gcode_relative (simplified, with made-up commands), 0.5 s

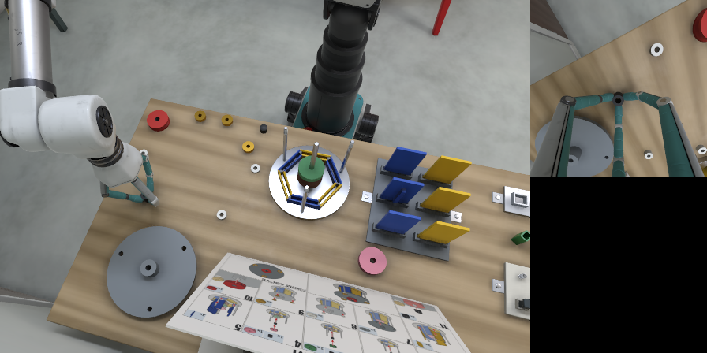R 618 -286 17, 0 0 -100, -64 76 0, 16, tips 0 -17 199, 14 7 199, -10 5 200. Camera 782 75 738, -37 -17 -91, -35 94 -3

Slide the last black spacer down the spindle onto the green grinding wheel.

G91 G1 X-28.1 Y58.5 Z92.6 A0.0 B0.0 C0.0 S1.4
